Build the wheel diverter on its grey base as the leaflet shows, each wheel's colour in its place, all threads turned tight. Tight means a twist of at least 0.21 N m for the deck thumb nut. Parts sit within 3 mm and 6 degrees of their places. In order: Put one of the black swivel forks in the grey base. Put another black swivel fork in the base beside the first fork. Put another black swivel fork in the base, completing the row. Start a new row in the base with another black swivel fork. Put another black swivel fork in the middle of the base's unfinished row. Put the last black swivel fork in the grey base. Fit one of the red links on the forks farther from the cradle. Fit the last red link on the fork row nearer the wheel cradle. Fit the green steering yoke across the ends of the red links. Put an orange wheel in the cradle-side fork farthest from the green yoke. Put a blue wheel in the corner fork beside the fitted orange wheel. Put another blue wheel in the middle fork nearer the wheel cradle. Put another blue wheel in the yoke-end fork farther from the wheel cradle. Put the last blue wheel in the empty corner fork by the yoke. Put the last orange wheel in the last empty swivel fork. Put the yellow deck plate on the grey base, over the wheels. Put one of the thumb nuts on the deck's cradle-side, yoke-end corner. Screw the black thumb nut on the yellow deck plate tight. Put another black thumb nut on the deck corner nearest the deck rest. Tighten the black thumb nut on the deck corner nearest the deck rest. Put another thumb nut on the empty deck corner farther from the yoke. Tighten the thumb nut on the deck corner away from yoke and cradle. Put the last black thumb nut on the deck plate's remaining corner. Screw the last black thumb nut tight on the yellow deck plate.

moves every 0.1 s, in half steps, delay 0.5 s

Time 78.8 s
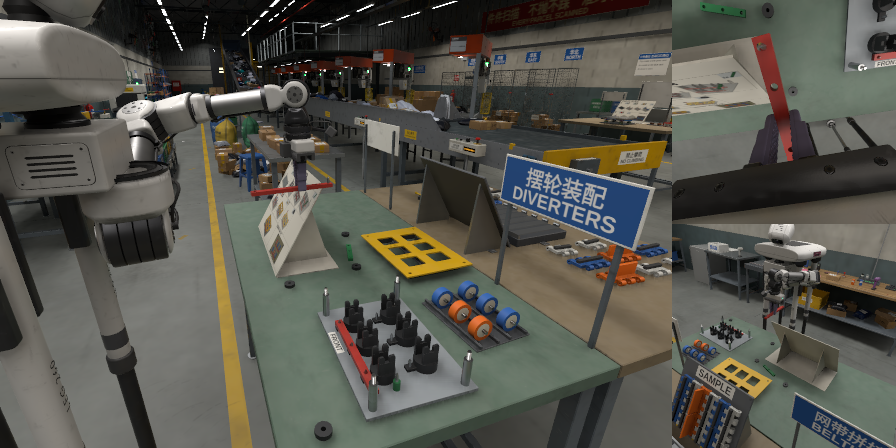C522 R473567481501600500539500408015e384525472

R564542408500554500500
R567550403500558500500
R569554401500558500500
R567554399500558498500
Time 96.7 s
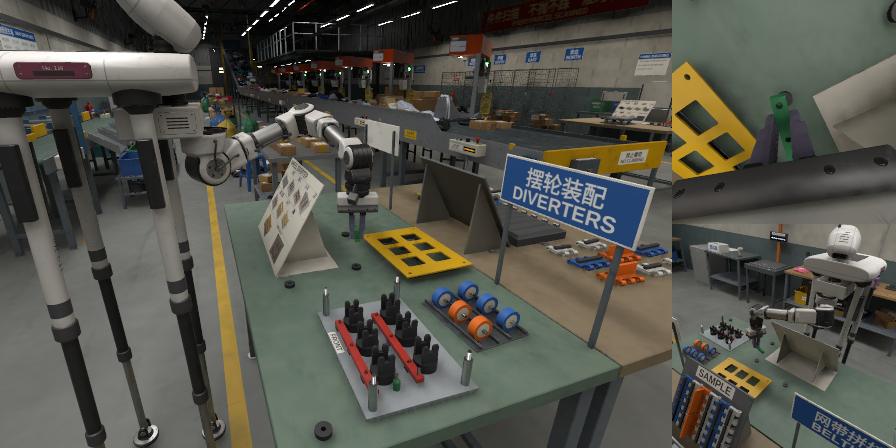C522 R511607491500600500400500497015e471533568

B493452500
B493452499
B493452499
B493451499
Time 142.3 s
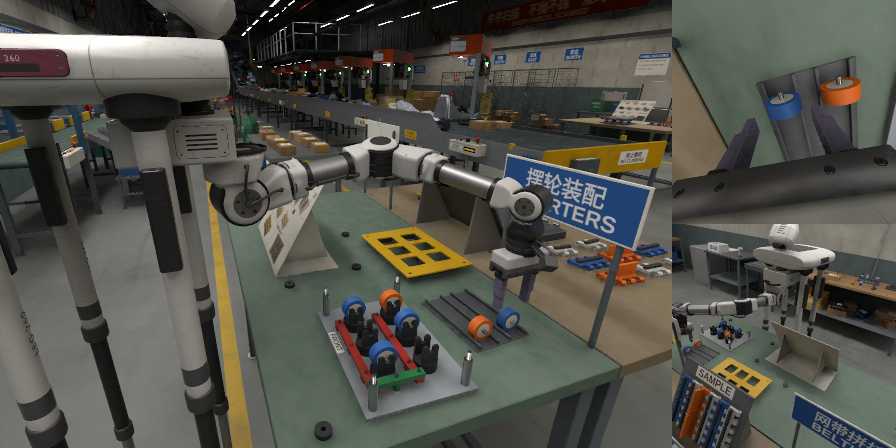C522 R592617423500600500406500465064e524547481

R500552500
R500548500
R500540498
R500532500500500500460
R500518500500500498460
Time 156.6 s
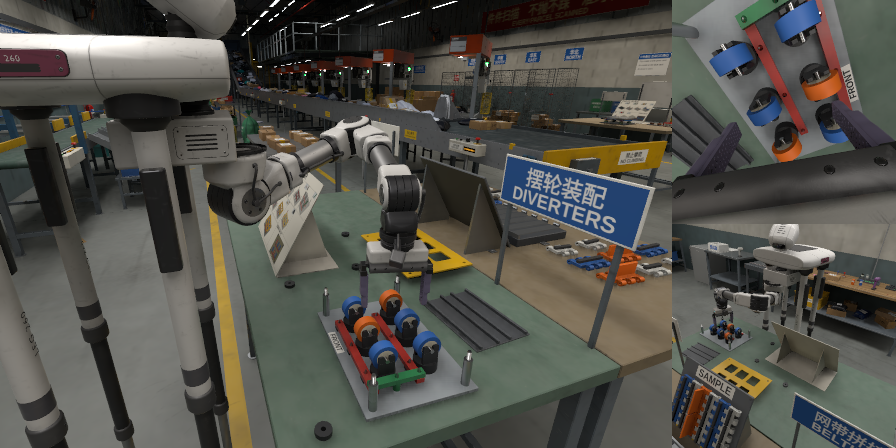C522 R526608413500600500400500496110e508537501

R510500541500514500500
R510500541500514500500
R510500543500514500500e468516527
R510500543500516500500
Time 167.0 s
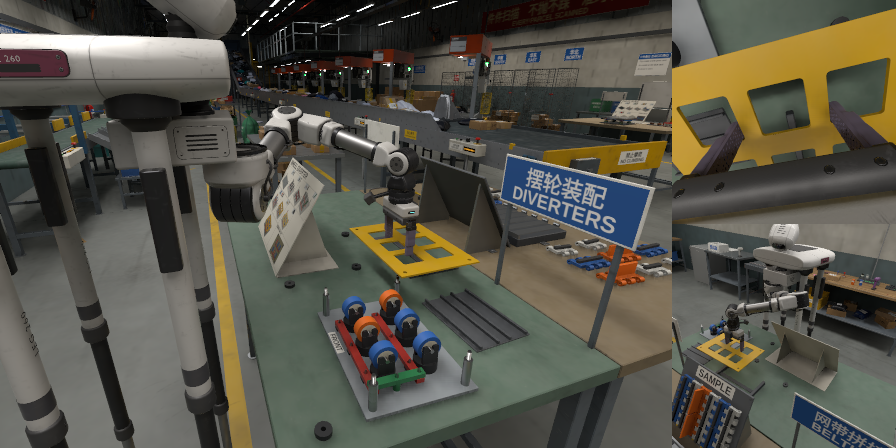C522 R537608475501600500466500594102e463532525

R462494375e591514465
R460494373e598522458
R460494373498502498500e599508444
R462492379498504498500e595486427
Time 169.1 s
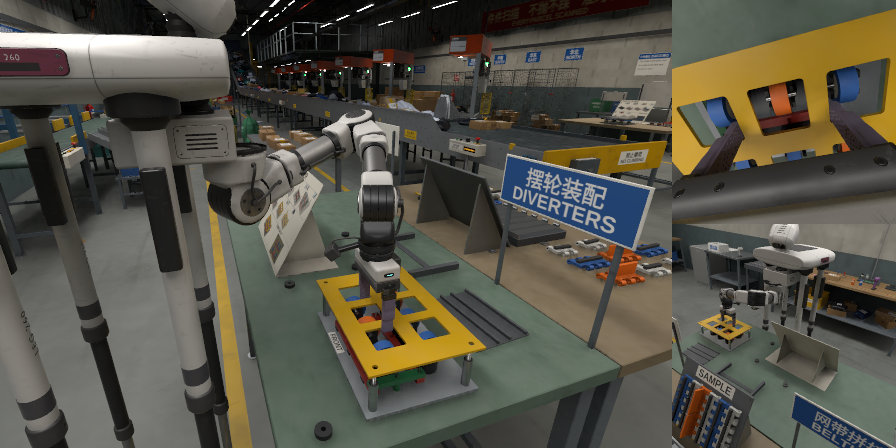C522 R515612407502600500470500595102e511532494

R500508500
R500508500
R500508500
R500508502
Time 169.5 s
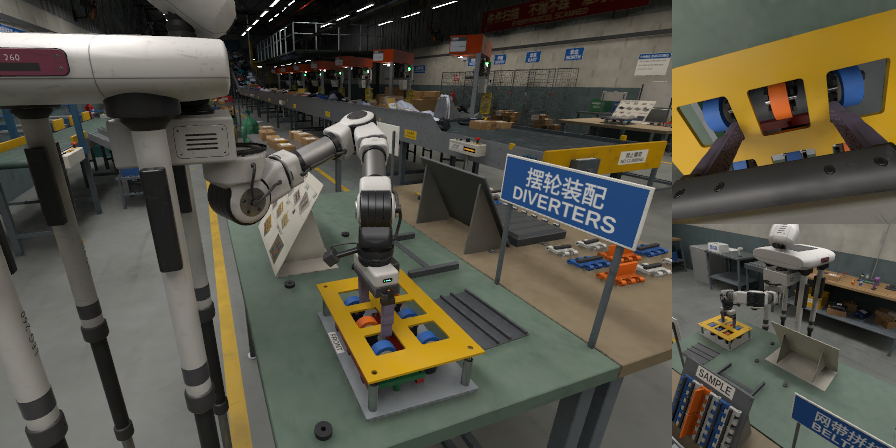C522 R515615407502600500470500595102e512533494

R500508502
R500508500
R500506500
R500496500
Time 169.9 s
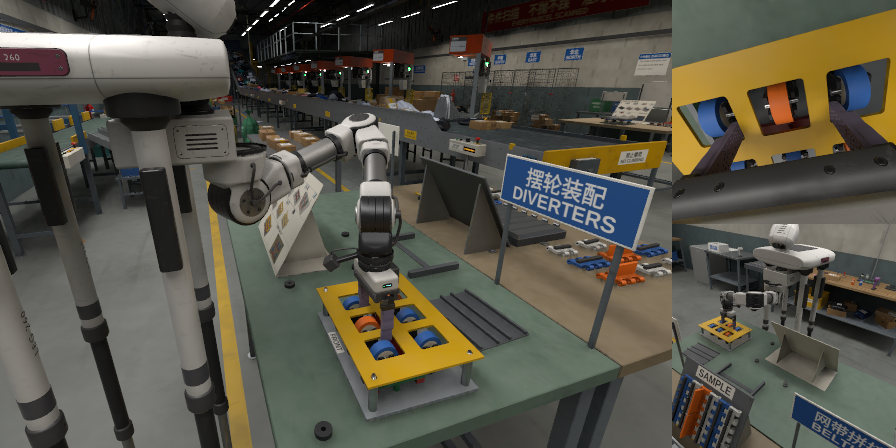C522 R515617407502600500470500595102e513535494

hold
hold
hold
hold
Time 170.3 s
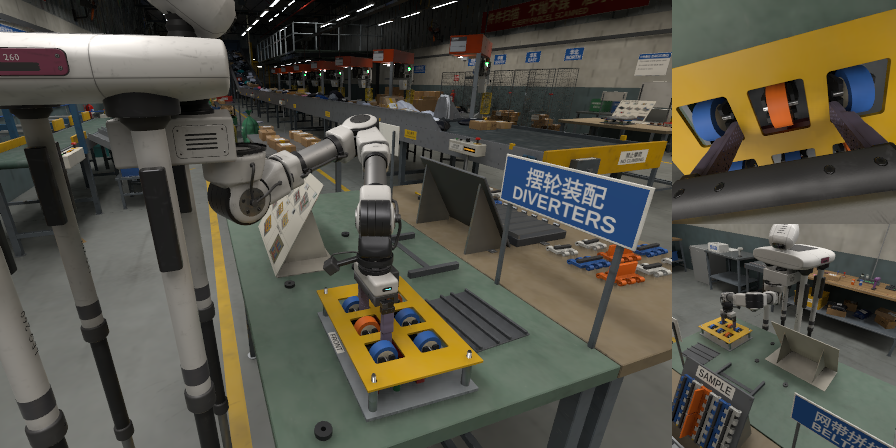C522 R515619407502600501470500595102e513535493

hold
R500500500500500500510
hold
hold
R500480500
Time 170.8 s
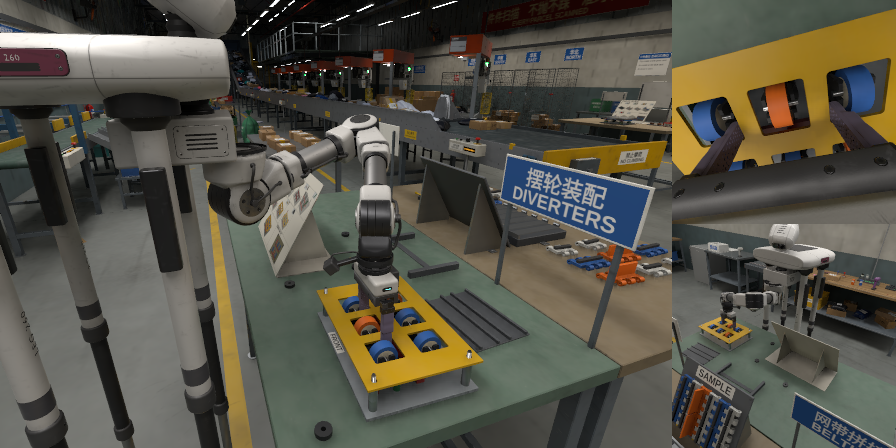C522 R515619407502600500470500595102e513535493

R498454498500500500488
R493428485500482500500e493474495
R483416465500458500479e510486481
R475434446500436500500e532500459
R468468435498422500480e544508438
R463496429498414502500e545494421
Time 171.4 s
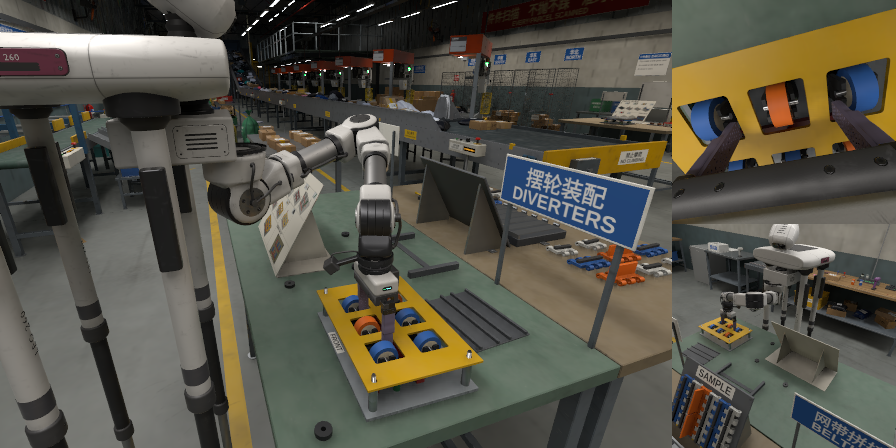C522 R515616407502600500470500595110e512533494

R463508427498410502491e546504415
R463510425498410502500e544508411
R463514427498412500492e536502410
R463512427498412500500e530500413
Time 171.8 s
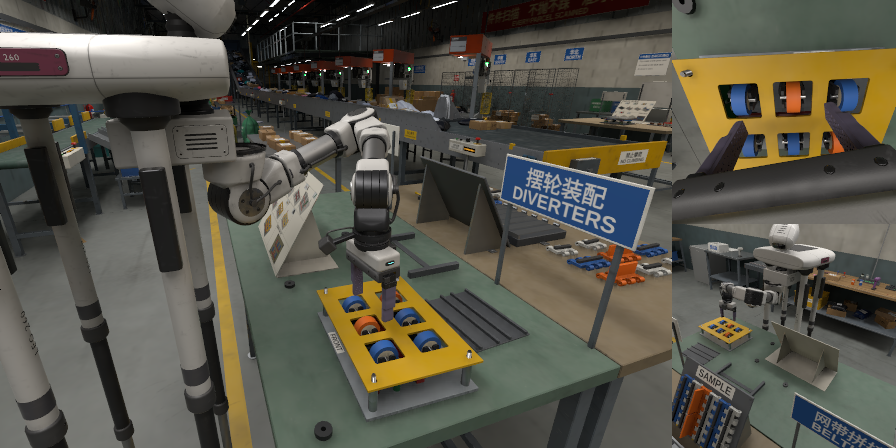C522 R511602399503600501441501581082e517532486

R463512427498410500491e528512413
R463512427498410500500e519504408
R465512427498412500493
R465524429498414500500
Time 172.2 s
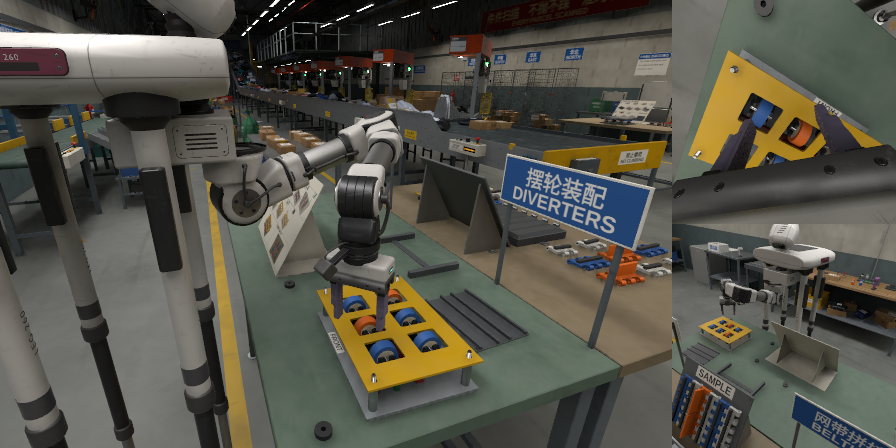C522 R503603385501600501405500532065e525532468

R465540433498418500500
R475558450498438498500
R485566473498466498500
R495560490498488500500
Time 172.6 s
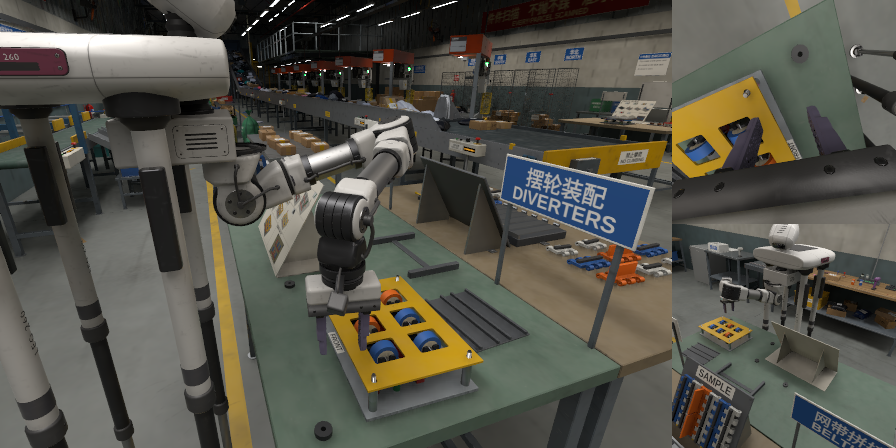C522 R496606370500600501404500471048e529531450

R498544498
R500524500
hold
R500502502
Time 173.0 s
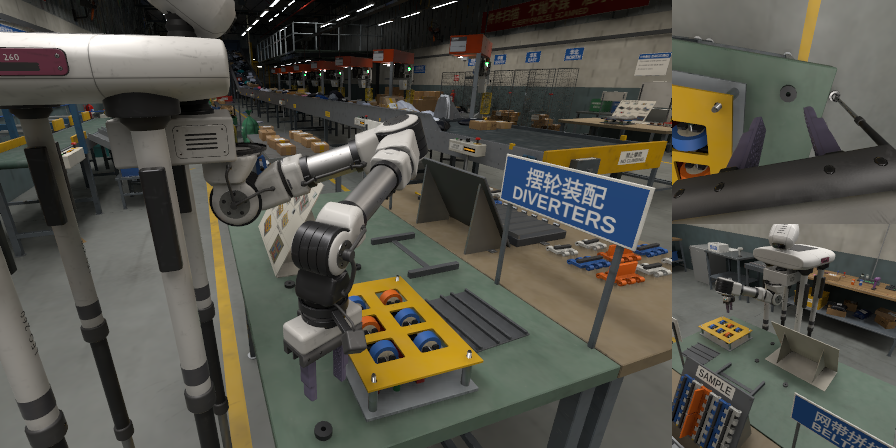C522 R490617358501600500431501428047e530533434

hold
R500500500
R500504500
R500520500
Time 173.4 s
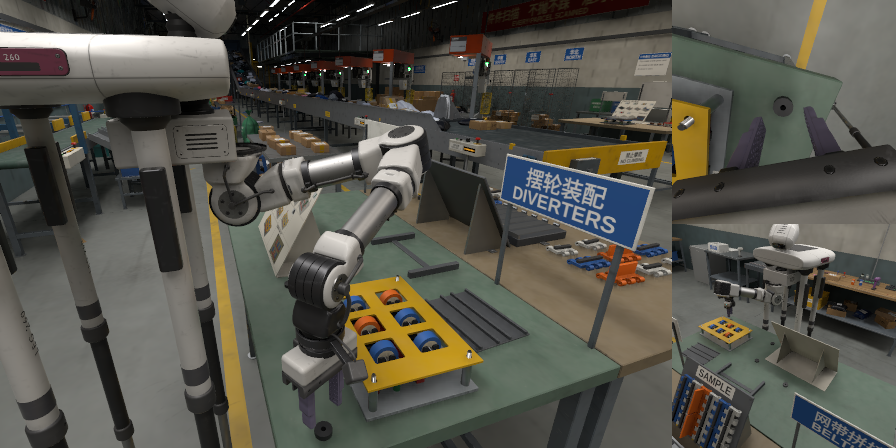C522 R490623357500600500432500427047e531536433

R500536502
R500546502502500500500
R498546502
R498536500
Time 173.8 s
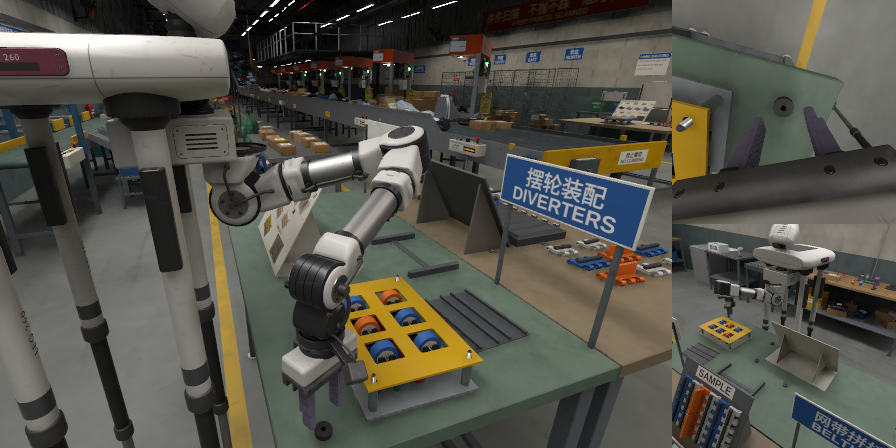C522 R490623357500600499432500427047e531536433

R500524500500500500460
R500512502500498500460
R500504500500500500460
hold
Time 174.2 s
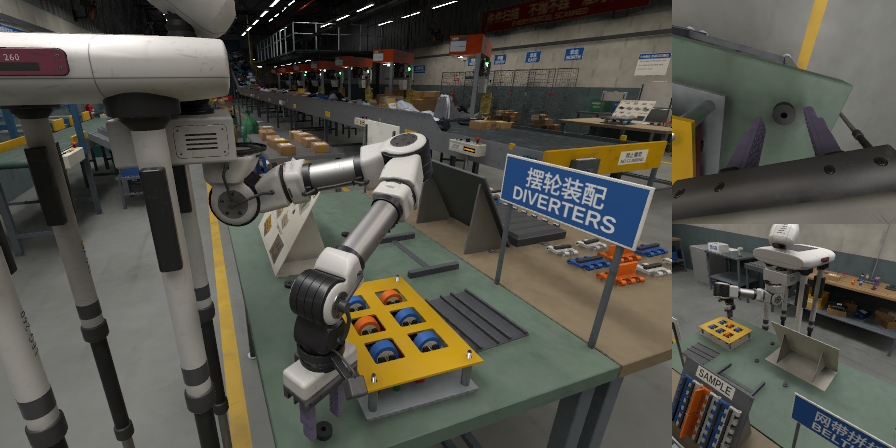C522 R490632358500600500432500427047e532540431

R500498500500500500461
hold
hold
hold
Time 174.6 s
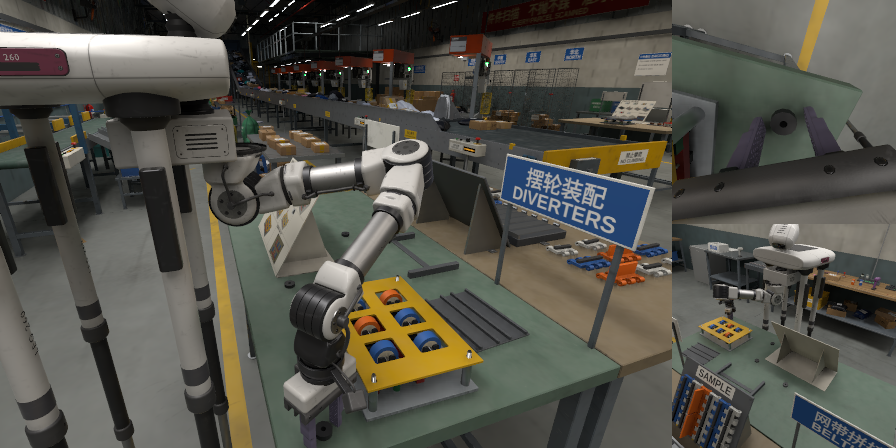C522 R490634358500600500432500427032e532542430

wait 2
R502472500
R502440500
R506404501500496500500
R512388503500488500500e490450539
R539396512500464500500e498480560
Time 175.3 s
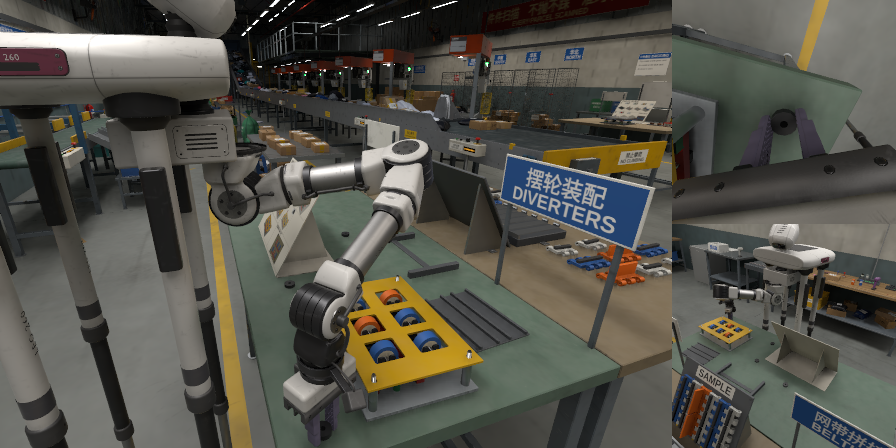C522 R490634358500600500432500427028e532542430

R567422524500438502500e499492576
R589454532500420502500e493486575
R596476533500414500500e488480567
R596488533500412498500e496510563
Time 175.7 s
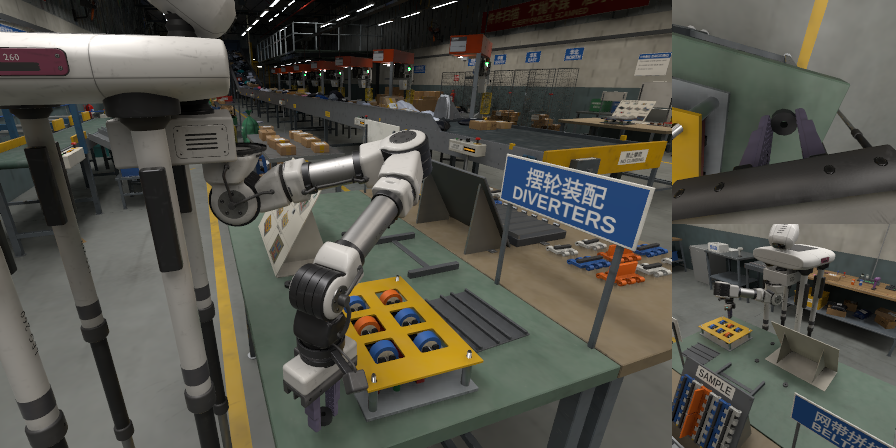C522 R491621358500600500433500426028e530533435

R596492535500412498500e500522558
R596494535500414500500e495510553
R596492533500414500500e490492541
R594490533500414498500
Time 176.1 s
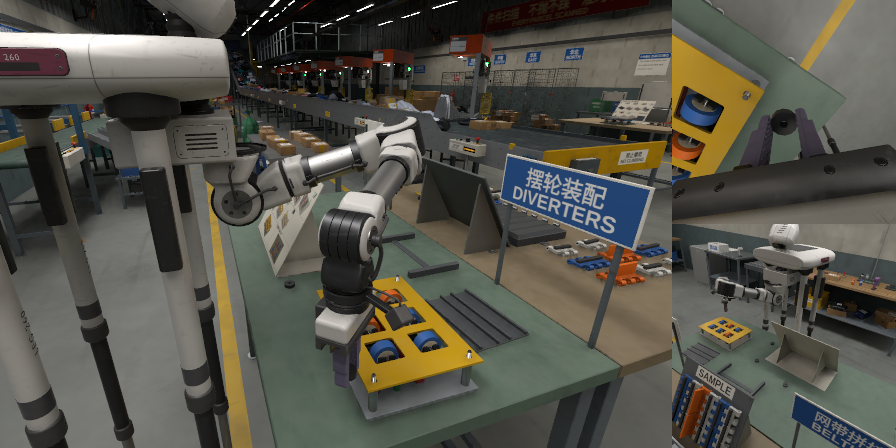C522 R504606363499600500471500404028e529531450

R594490533500414498500
R594492533500414498500
R594492533500416498500
R583498530500426498500
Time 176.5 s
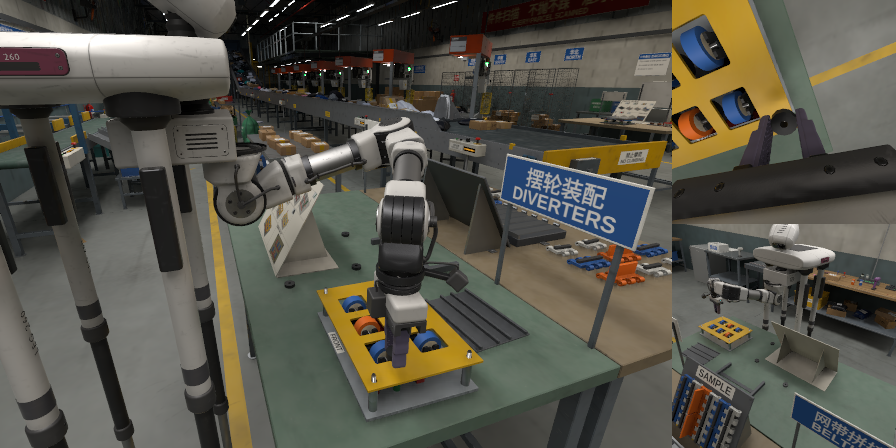C522 R523604370500600499531499405028e528533460

R567506526500440498500
R540516514500462500500
R519522506500482500500
hold
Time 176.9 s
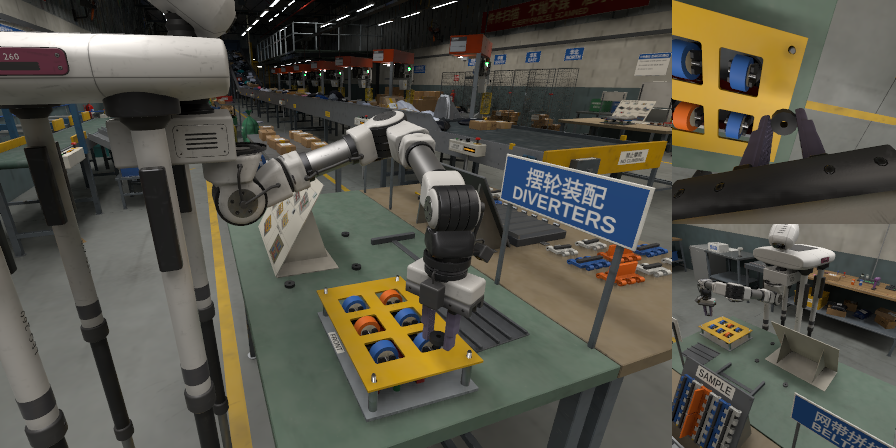C522 R542602376501600499580499440028e526530465

R500506500
hold
hold
R500516502
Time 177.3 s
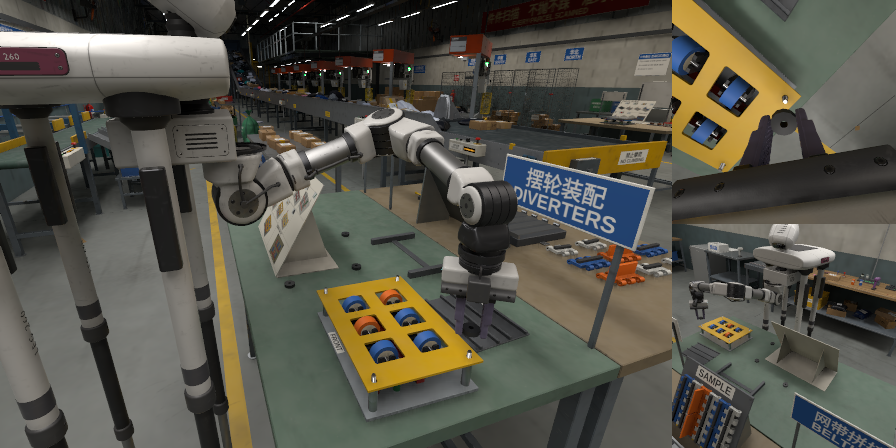C522 R554604380501600499596499473028e526531465

R498530502
R498538502
R500536502
R500530502
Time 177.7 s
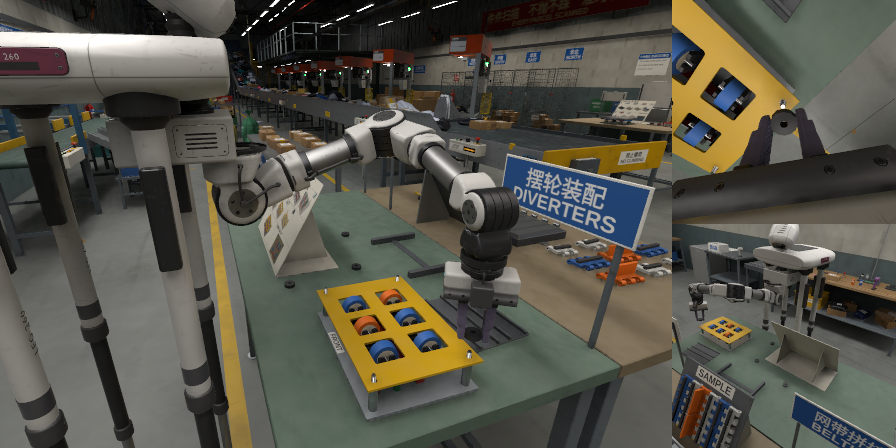C522 R554606381501600499596499474028e526531465

R500524502
R500516500500500502500
hold
hold
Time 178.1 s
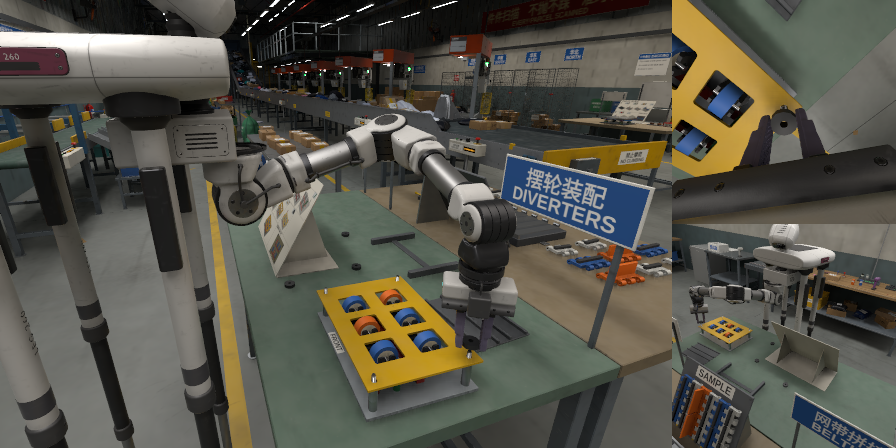C522 R554612381501600499596499473028e527534465

R498502500500546502500
R498502500500594502500
R498502500502620502500
R498502500502620500500
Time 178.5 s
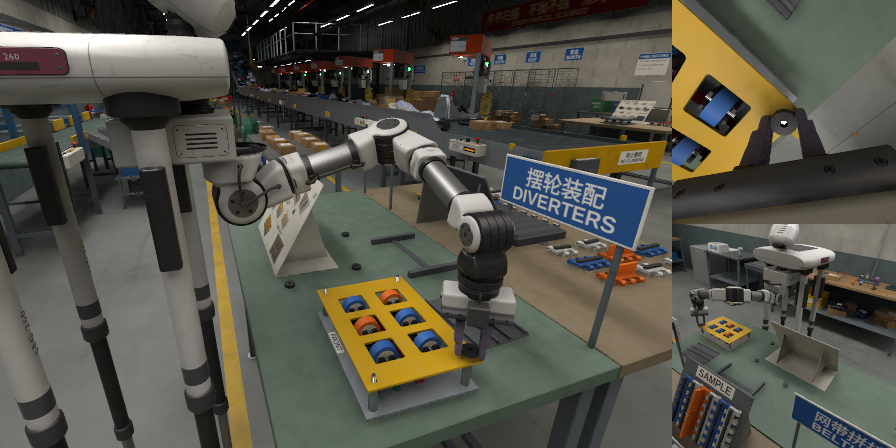C522 R554615381501600500596499474028e527535465

R498502500502622500500e505528506
R498502500502622502500
R498502498502622502500
R498502498502622502500
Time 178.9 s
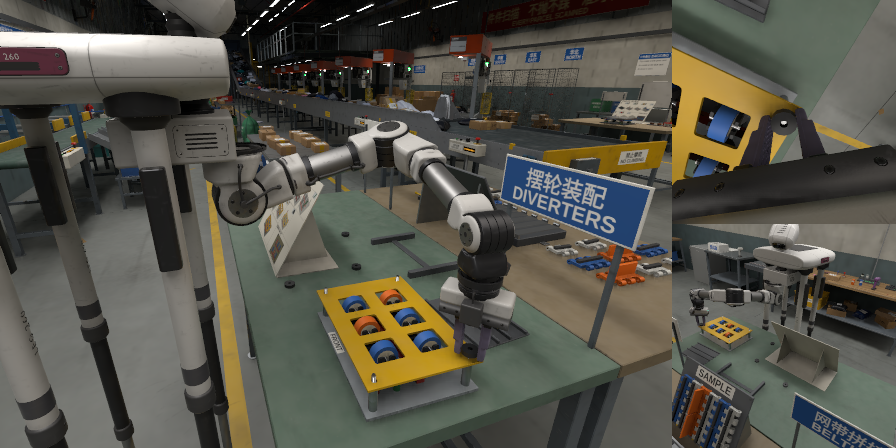C522 R554615381501600499571499430028e528538466

R498502498502622500500
R498502498502622500500
R498502498502622500500
R498502498502622500500
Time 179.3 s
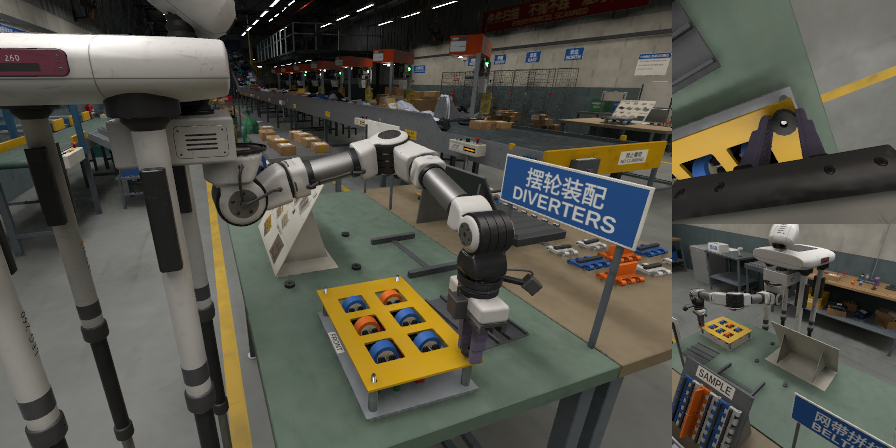C522 R554615381501600499486499401028e529543467

R498502498502622500500
R498502498502622500500
R498502498502622500500
R498502498500622502500
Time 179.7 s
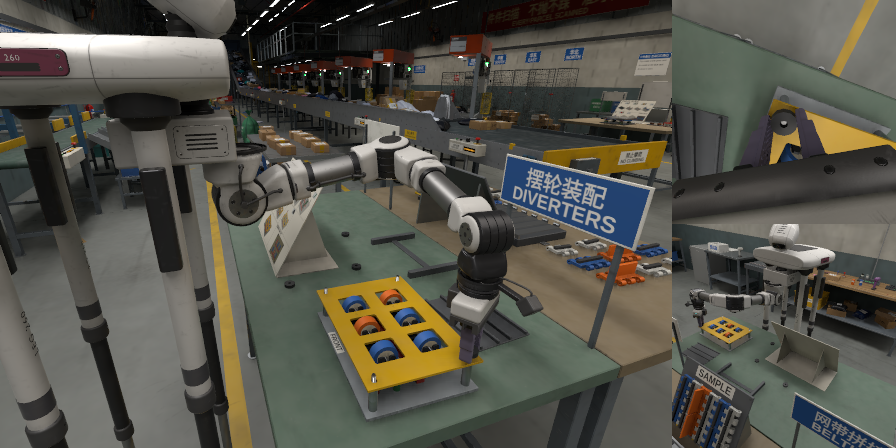C522 R554615381501600499423500436028e529545468

R498502498500622502500e502520502
R498502498500622502500
R498502498502622502500
R498502498502622500500
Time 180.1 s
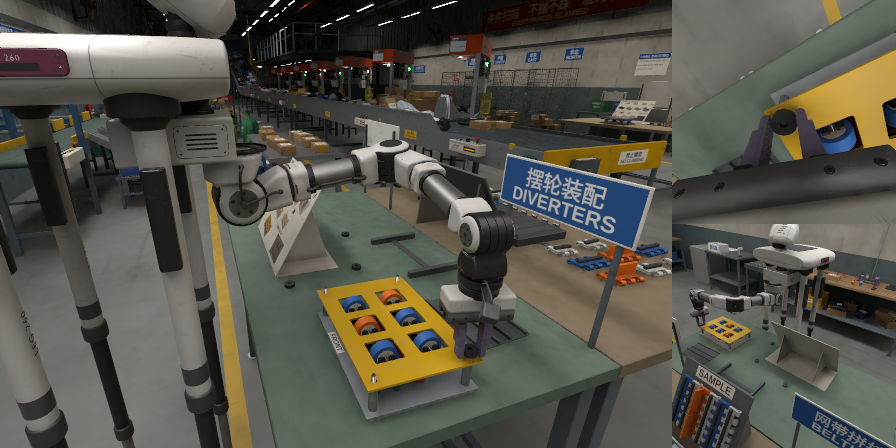C522 R555615381501600500401501514028e529548468

R498502498502622500500
R498502498502622502500
R498502498502624502500
R498502498502624500500
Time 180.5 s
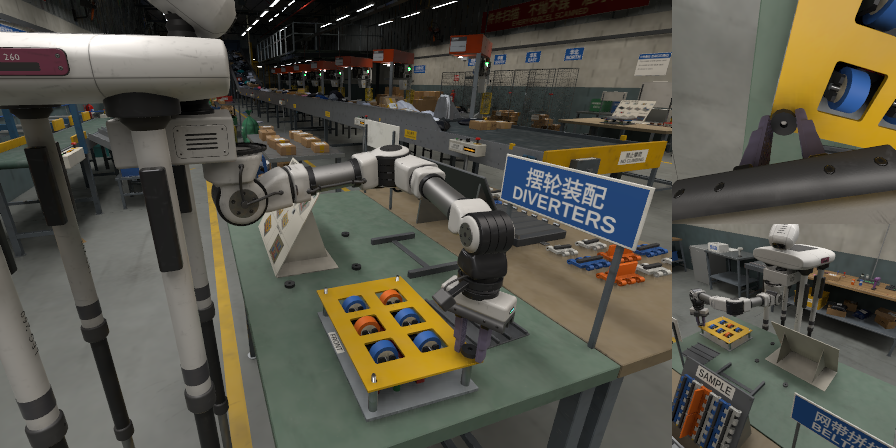C522 R555615381501600499445501583028e529551468

R498502498502622500500
R498502498502614500510e502514498
R498502498502576500500
hold
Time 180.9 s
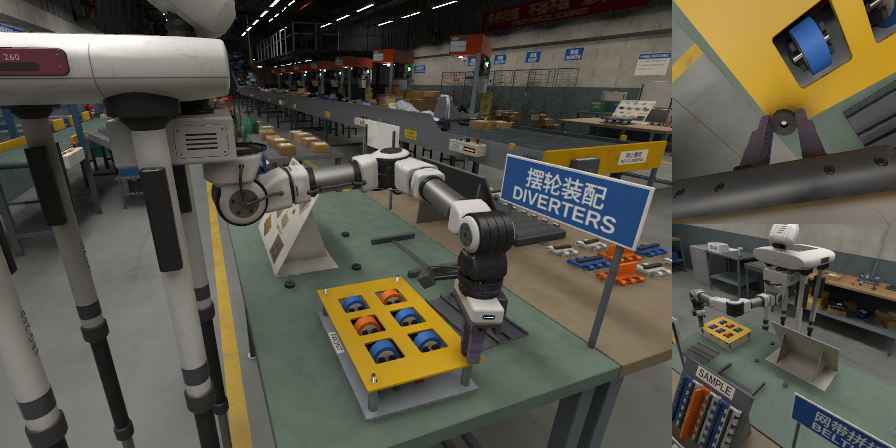C522 R555615381501600499536501593028e530552469

hold
hold
R500500500
R500500500500494500500
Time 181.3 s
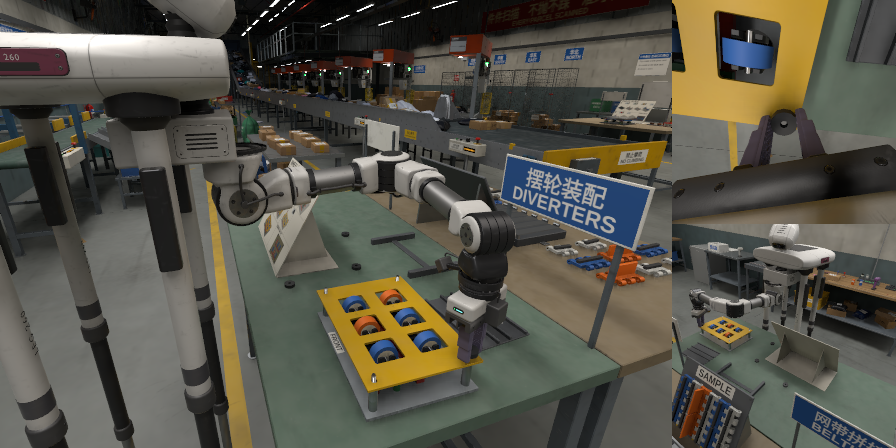C522 R555615381500600499583500555028e530554469

R500500500500454500500
R500500500500410500500
R500500500500384500500
R500500500498380500500
R500500500498378500500
